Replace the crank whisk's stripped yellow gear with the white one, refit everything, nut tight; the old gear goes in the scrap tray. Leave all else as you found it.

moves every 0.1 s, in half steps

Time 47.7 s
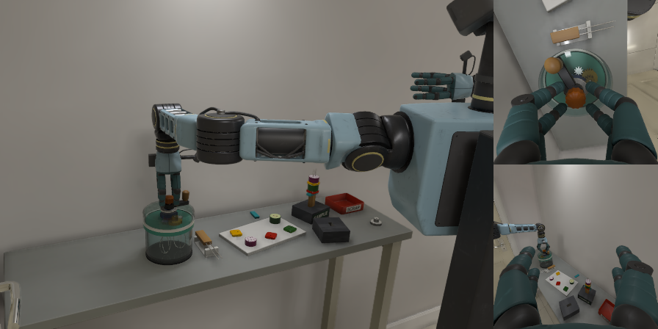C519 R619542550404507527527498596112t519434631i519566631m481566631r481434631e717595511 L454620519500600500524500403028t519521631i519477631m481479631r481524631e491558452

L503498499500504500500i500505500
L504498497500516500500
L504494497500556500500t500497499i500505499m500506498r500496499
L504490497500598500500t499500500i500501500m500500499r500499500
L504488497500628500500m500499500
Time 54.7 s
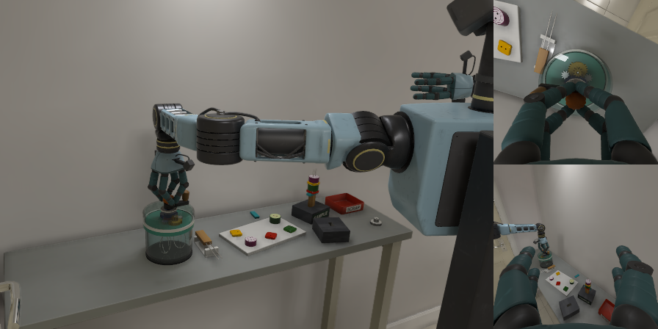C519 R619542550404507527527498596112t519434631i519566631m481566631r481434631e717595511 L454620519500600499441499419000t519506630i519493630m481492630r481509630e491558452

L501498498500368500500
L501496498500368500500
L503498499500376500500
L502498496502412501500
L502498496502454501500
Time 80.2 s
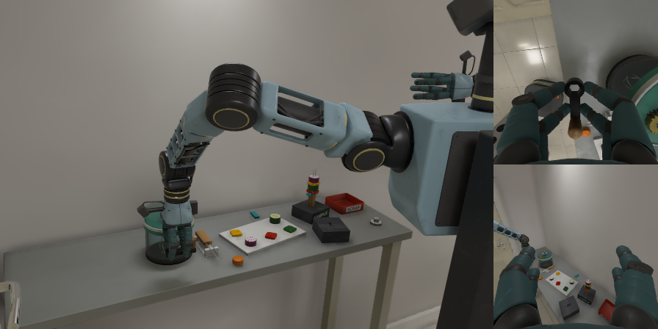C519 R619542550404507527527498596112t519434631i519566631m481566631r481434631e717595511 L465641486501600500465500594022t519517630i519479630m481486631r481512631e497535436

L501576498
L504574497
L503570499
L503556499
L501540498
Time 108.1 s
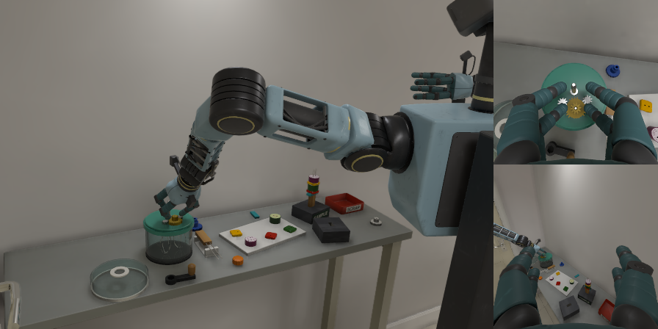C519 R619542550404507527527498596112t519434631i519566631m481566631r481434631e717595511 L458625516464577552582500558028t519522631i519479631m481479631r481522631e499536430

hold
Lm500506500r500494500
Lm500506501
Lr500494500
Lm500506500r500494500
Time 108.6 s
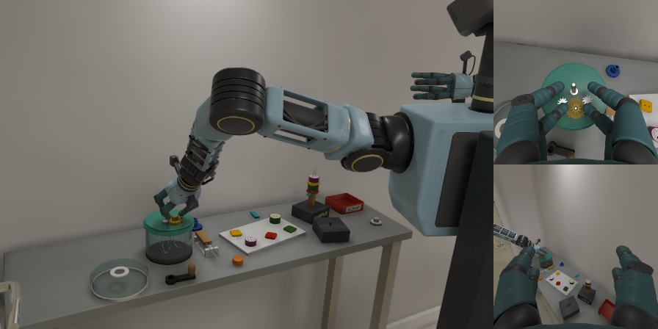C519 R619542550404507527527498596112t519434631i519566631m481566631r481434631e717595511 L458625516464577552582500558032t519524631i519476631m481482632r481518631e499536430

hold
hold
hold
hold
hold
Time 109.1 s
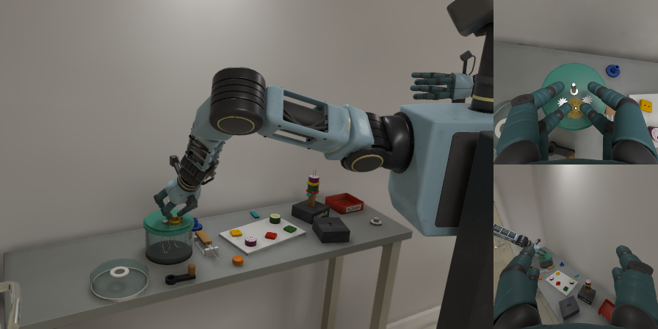C519 R619542550404507527527498596112t519434631i519566631m481566631r481434631e717595511 L458625516463577552582500558032t519524631i519476631m481486631r481514631e499536430

hold
L503502499
L503506499499498502500
hold
hold
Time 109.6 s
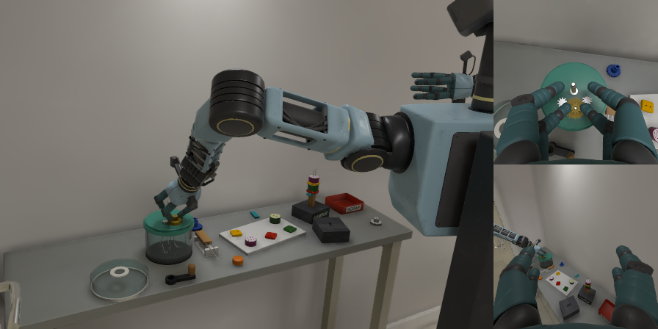C519 R619542550404507527527498596112t519434631i519566631m481566631r481434631e717595511 L458626516463577552581500558032t519524631i519476631m481486631r481514631e499537430

L501500498
hold
hold
Lm500510497r500490497
Lm500511496
hold
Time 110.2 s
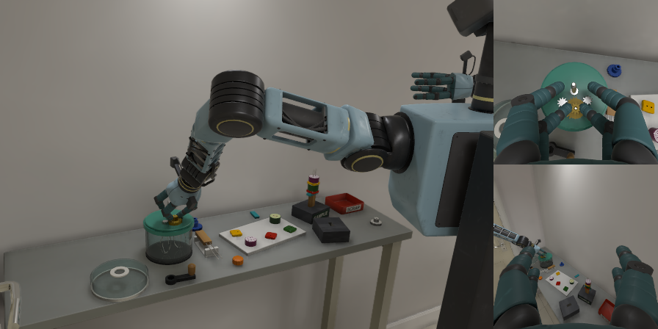C519 R619542550404507527527498596112t519434631i519566631m481566631r481434631e717595511 L458626516463577551581500559032t519524631i519476631m481488631r481513631e499537430

Lm500511496
hold
Lm500510496
hold
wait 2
L502486496
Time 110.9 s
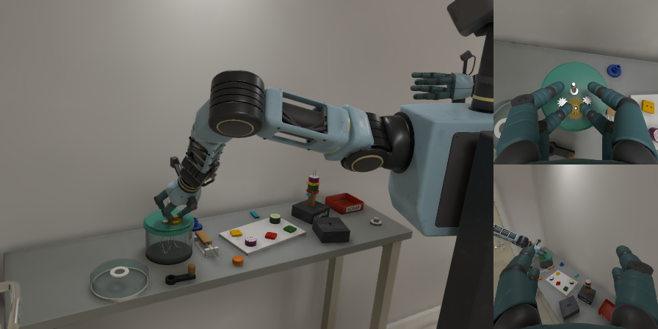C519 R619542550404507527527498596112t519434631i519566631m481566631r481434631e717595511 L458626516463577551581500559032t519524631i519476631m481488631r481513631e499537430

L503472499
L503454499
L507446504
L521456515500504500500
L542472532500506500500
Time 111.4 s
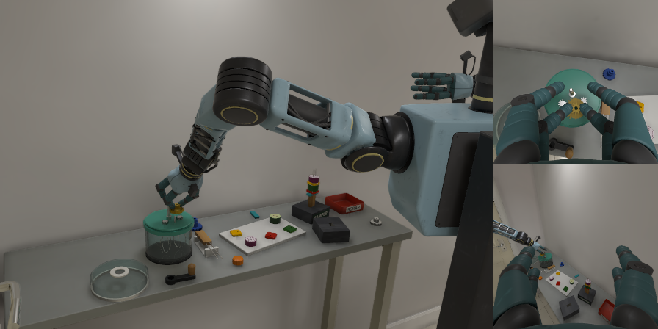C519 R619542550404507527527498596112t519434631i519566631m481566631r481434631e717595511 L458618516463577551581501558032t519524631i519476631m481488631r481513631e501531430

L569488550498510499500
L593496560498512499500
L611500565498514499500
L619500562498514499500
L622498559498514499500
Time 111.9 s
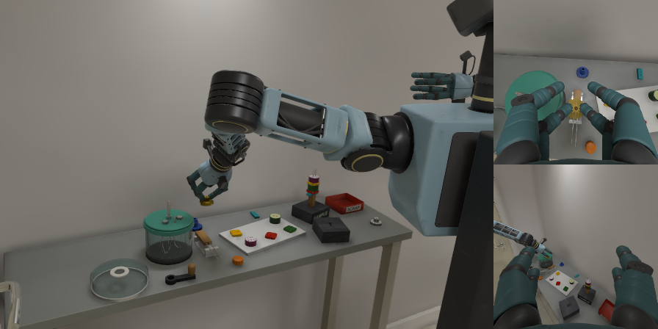C519 R619542550404507527527498596112t519434631i519566631m481566631r481434631e717595511 L480618530468579553586501550032t519524631i519476631m481488631r481513631e498537433

L625500554499514497500
L626500552499514497500
L626500548499514497500
L627500546498514499500
L628500544498514499500
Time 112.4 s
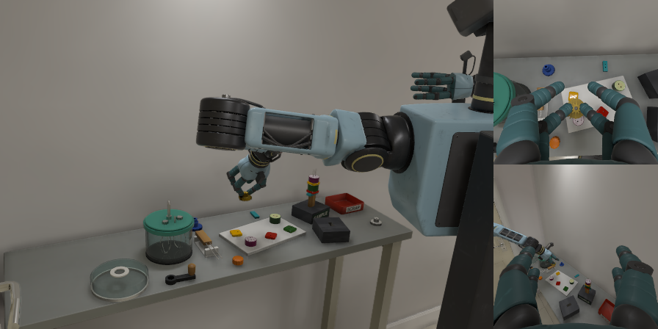C519 R619542550404507527527498596112t519434631i519566631m481566631r481434631e717595511 L507618542474580555591501541032t519524631i519476631m481488631r481513631e493549443

L628500544498514499500
L628500544501514498500
L628500544501516498500
L629502542501516498500
L629502542500516500500
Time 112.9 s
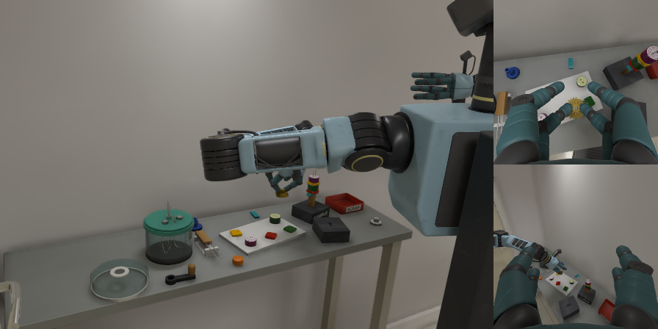C519 R619542550404507527527498596112t519434631i519566631m481566631r481434631e717595511 L534618552481580557595500531032t519524631i519476631m481488631r481513631e493570462

L629502542500514500500e550586606
L628502544500516500500e559572606
L628502544501516498500
L627504546501516498500
L626506548501516498500
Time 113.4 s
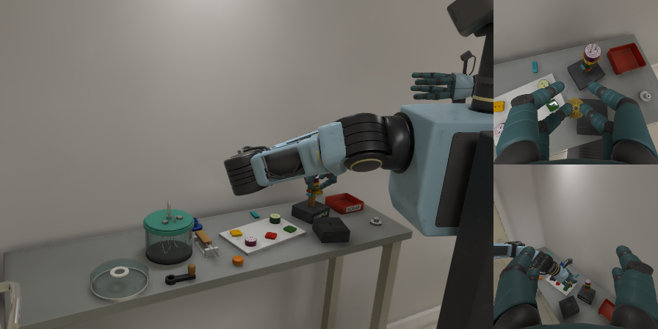C519 R619542550404507527527498596112t519434631i519566631m481566631r481434631e717595511 L561619563488581558598500521032t519524631i519476631m481488631r481513631e506586484

L624508551503518499500
L622510555503518499500
L617512561503520499500
L612516567503520499500
L604522574504522497500
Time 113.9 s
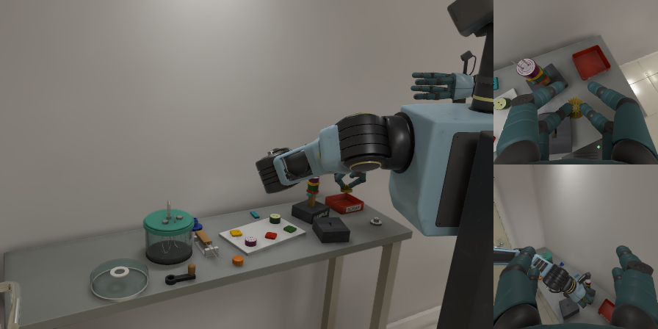C519 R619542550404507527527498596112t519434631i519566631m481566631r481434631e717595511 L587622577495580560600500507032t519524631i519476631m481488631r481513631e524592501

L592528584505522498500
L573538595505524498500
L553544605505524498500
L523550610505522498500
L497554608505520498500
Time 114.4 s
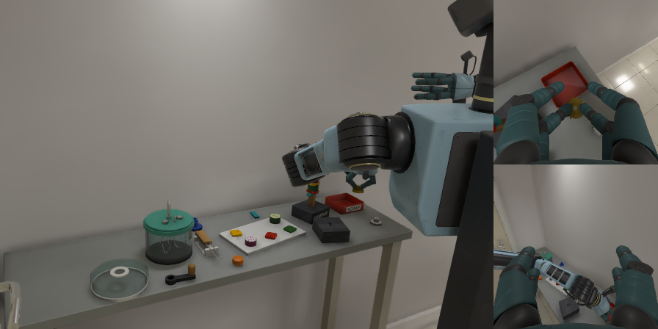C519 R619542550404507527527498596112t519434631i519566631m481566631r481434631e717595511 L601631598506579561600500491032t519524631i519476631m481488631r481513631e541590511

L475552595505516498500
L464546576505512498500
L466536550505508498500
L472526529
hold
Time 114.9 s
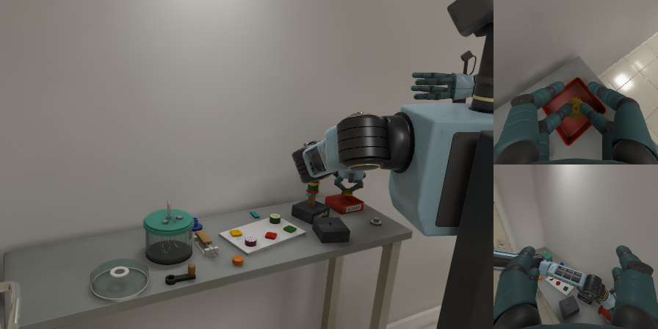C519 R619542550404507527527498596112t519434631i519566631m481566631r481434631e717595511 L596639612511578562599500483032t519524631i519476631m481488631r481513631e548589514

L489506504
hold
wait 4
L497500496
L496500496
hold
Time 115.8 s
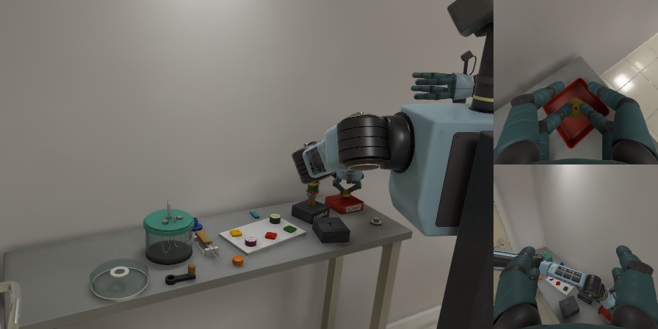C519 R619542550404507527527498596112t519434631i519566631m481566631r481434631e717595511 L595641612511577563599500483032t519524631i519476631m481488631r481513631e547589514

hold
hold
hold
L503508504
L506520510
L506540510
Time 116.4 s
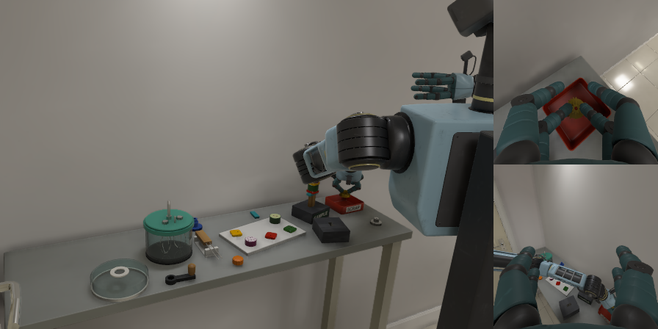C519 R619542550404507527527498596112t519434631i519566631m481566631r481434631e717595511 L595642613511577563599500483032t519524631i519476631m481488631r481513631e549589514

L504552506
L502550501
L499538497
hold
hold
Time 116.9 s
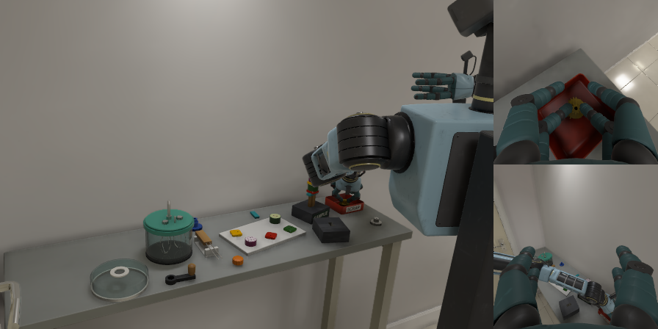C519 R619542550404507527527498596112t519434631i519566631m481566631r481434631e717595511 L596651614511577563599500483032t519524631i519476631m481488631r481513631e554591514

L499500497
hold
hold
Lm500507497r500493498
Lm500502499r500498499
Lt500501500i500499500m500499500r500501500
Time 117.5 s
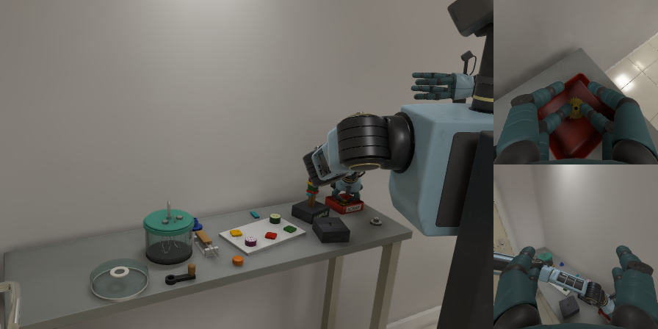C519 R619542550404507527527498596112t519434631i519566631m481566631r481434631e717595511 L596652614511577563599500483032t519524631i519476631m481488631r481513631e555591514

Lt500504500i500496500m500497500r500504500
Lt500506500i500494500m500495500r500506500
Lt500503500i500497500m500485500r500516500
Lt500499500m500484500r500517500
Lt500498500i500501500m500490500r500510500
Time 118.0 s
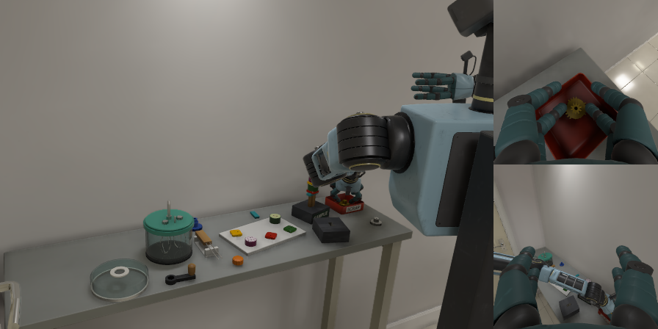C519 R619542550404507527527498596112t519434631i519566631m481566631r481434631e717595511 L596652614511577563599500483040t519529631i519472631m481476631r481526631e555591514

Lm500497500r500502500
L499496497
L499486497r500498500
L500474496
L499462493
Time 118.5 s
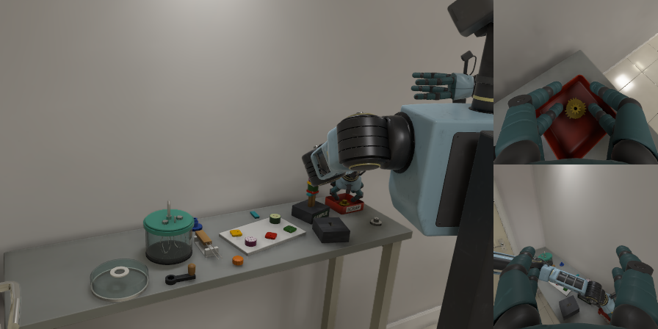C519 R619542550404507527527498596112t519434631i519566631m481566631r481434631e717595511 L596650614511577563599500483038t519527631i519473631m481472631r481528631e554590514

L504456487500504500500
L516460468498514499500
L530468448497524501500
L539478432497530501500e459514484
L545486424497534501500e462516481
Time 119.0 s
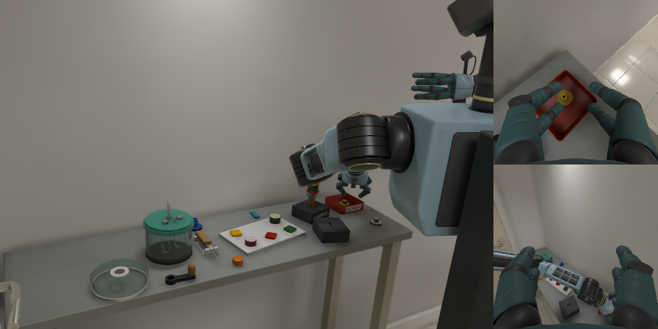C519 R619542550404507527527498596112t519434631i519566631m481566631r481434631e717595511 L601642606518578560595500470038t519527631i519473631m481473631r481528631e546591512

L547492423498536499500e465516480
L548498421498536499500e469514482
L548502421500536500500
L547506423501536498500
L543512428501534498500
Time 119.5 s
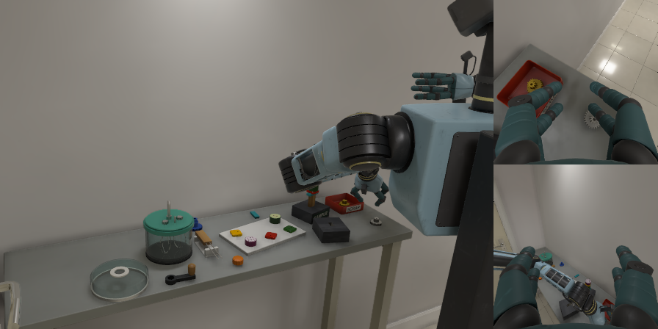C519 R619542550404507527527498596112t519434631i519566631m481566631r481434631e717595511 L612642590533578553585500447038t519527631i519473631m481473631r481528631e539594508

L535514439502528496500
L527518455501520498500
L516518472501512498500
hold
hold
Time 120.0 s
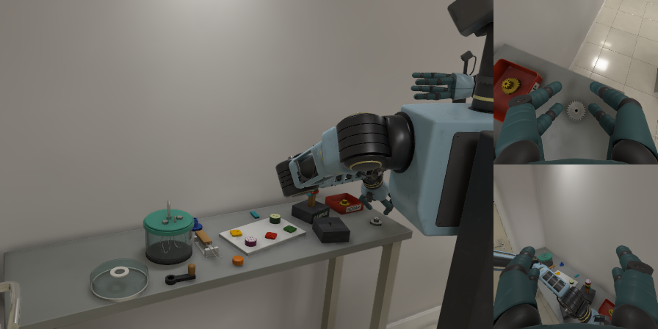C519 R619542550404507527527498596112t519434631i519566631m481566631r481434631e717595511 L617645582540577550578500437038t519527631i519473631m481473631r481528631e537596506

hold
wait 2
L498504495500502500500t500497499i500504499m500504499r500495499
L497512492t500491498i500514497m500514497r500486497
L497522492499502502500t500496499i500506499m500506499r500494499
L497530492t500490498i500515496m500515496r500485496
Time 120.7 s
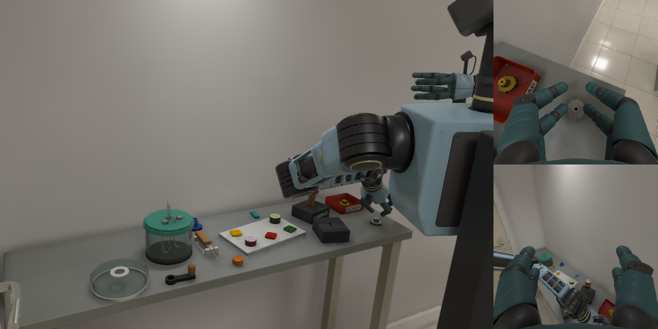C519 R619542550404507527527498596112t519434631i519566631m481566631r481434631e717595511 L617648582541577549577500436024t519521630i519481630m481481630r481519630e536596505

L498528495t500503501i500495501m500495501r500505501
L499520497
L498510499
hold
L499500497
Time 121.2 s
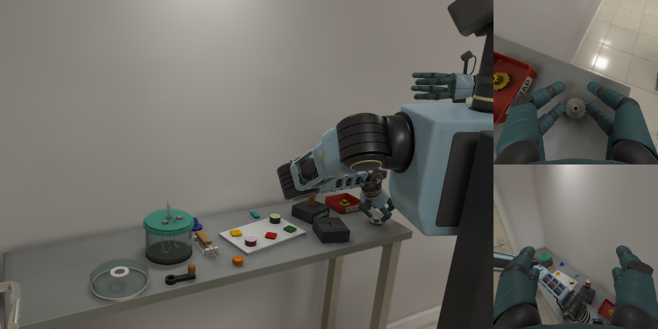C519 R619542550404507527527498596112t519434631i519566631m481566631r481434631e717595511 L617652581540577549577500436031t519524631i519476631m481476631r481524631e537598505

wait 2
Lm500505501r500495501
hold
Lm500505501r500494501
Lm500507500r500493500
hold
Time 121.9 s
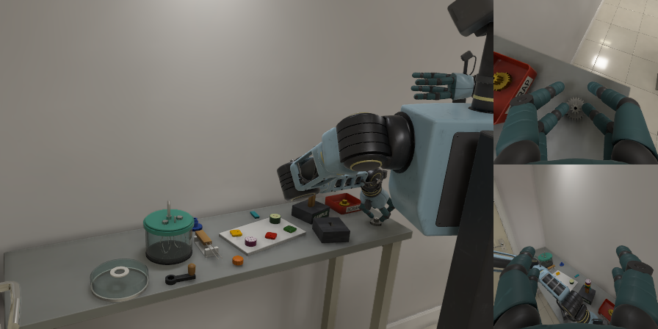C519 R619542550404507527527498596112t519434631i519566631m481566631r481434631e717595511 L617652581540577549577500436032t519524631i519476631m481482632r481518632e537598505

hold
hold
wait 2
L499502497
L499506497501500498500
L499506497
